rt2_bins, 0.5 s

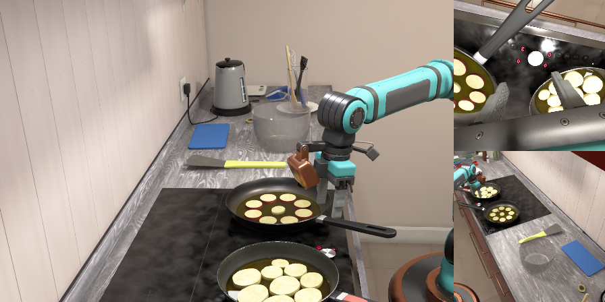R 724 197 128, 12 -1 -99, 7 100 0, 67. Camera 1311 1169 717, -31 -88 -37, -93 35 -5

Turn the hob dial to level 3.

0 95 74 170 125 69 156 0
